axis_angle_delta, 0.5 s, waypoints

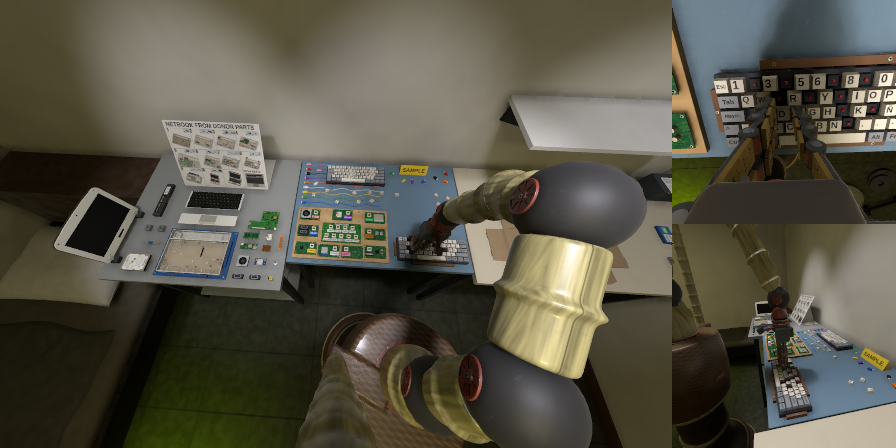R 487 66 50, 0 0 -100, 40 -92 0, 19. Base. Camera 33 222 919, 40 21 -89, 46 -89 0

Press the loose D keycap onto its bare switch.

position: 0.0 0.0 0.3; gripper: 0.9
base: 0.0 0.0 0.0
